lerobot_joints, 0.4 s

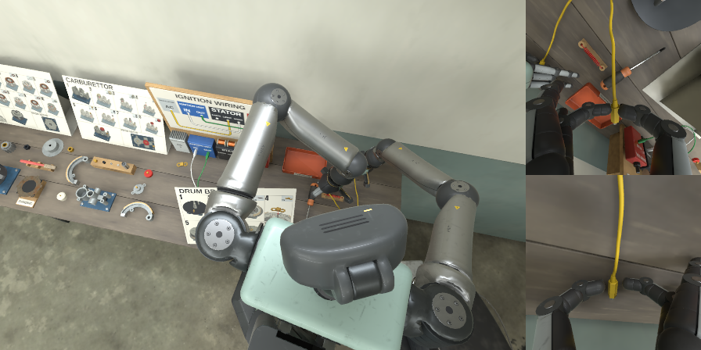R joints 76 16 -113 65 -51 -2 23, 610 -97 0, 11 11 -99, -47 88 5, 22, tips 0 -20 128, 23 102 130, 0 19 130, -23 98 133. L joints 100 6 -114 112 -72 -4 160, 421 23 165, 12 10 -99, -83 56 -4, 7, tips 0 15 128, 23 -78 145, 0 -10 130, -23 -78 145. Torso joints 847. Base. Camera -12 109 1208, 36 13 -93, 35 -94 0
{"right_j1.pos": 76.4, "right_j2.pos": 16.0, "right_j3.pos": -113.3, "right_j4.pos": 64.6, "right_j5.pos": -51.0, "right_j6.pos": -1.8, "right_j7.pos": 22.7, "right_grip.pos": 18, "right_thumb_x.pos": 0.0, "right_thumb_y.pos": -20.4, "right_thumb_z.pos": 127.6, "right_index_x.pos": 23.0, "right_index_y.pos": 102.1, "right_index_z.pos": 129.7, "right_middle_x.pos": 0.0, "right_middle_y.pos": 19.4, "right_middle_z.pos": 130.4, "right_ring_x.pos": -23.0, "right_ring_y.pos": 97.8, "right_ring_z.pos": 133.4, "left_j1.pos": 100.4, "left_j2.pos": 6.5, "left_j3.pos": -114.1, "left_j4.pos": 112.4, "left_j5.pos": -72.0, "left_j6.pos": -4.4, "left_j7.pos": 160.3, "left_grip.pos": 6, "left_thumb_x.pos": 0.0, "left_thumb_y.pos": 15.3, "left_thumb_z.pos": 128.1, "left_index_x.pos": 23.0, "left_index_y.pos": -77.6, "left_index_z.pos": 145.2, "left_middle_x.pos": 0.0, "left_middle_y.pos": -9.8, "left_middle_z.pos": 130.2, "left_ring_x.pos": -23.0, "left_ring_y.pos": -78.1, "left_ring_z.pos": 145.4, "t1.pos": 846.9, "forward.pos": 0.0, "left.pos": 0.0, "turn_left.pos": 0.0}

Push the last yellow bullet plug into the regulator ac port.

{"right_j1.pos": 76.0, "right_j2.pos": 16.0, "right_j3.pos": -113.4, "right_j4.pos": 64.6, "right_j5.pos": -50.7, "right_j6.pos": -1.7, "right_j7.pos": 22.5, "right_grip.pos": 10, "right_thumb_x.pos": 0.0, "right_thumb_y.pos": -16.4, "right_thumb_z.pos": 128.6, "right_index_x.pos": 23.0, "right_index_y.pos": 102.8, "right_index_z.pos": 129.3, "right_middle_x.pos": 0.0, "right_middle_y.pos": 14.4, "right_middle_z.pos": 130.4, "right_ring_x.pos": -23.0, "right_ring_y.pos": 102.4, "right_ring_z.pos": 128.7, "left_j1.pos": 100.4, "left_j2.pos": 6.5, "left_j3.pos": -114.1, "left_j4.pos": 112.4, "left_j5.pos": -72.0, "left_j6.pos": -4.3, "left_j7.pos": 160.2, "left_grip.pos": 0, "left_thumb_x.pos": 0.0, "left_thumb_y.pos": 11.7, "left_thumb_z.pos": 126.2, "left_index_x.pos": 23.0, "left_index_y.pos": -77.5, "left_index_z.pos": 145.2, "left_middle_x.pos": 0.0, "left_middle_y.pos": -2.2, "left_middle_z.pos": 125.8, "left_ring_x.pos": -23.0, "left_ring_y.pos": -78.0, "left_ring_z.pos": 145.5, "t1.pos": 846.5, "forward.pos": 0.0, "left.pos": -0.1, "turn_left.pos": 0.0}
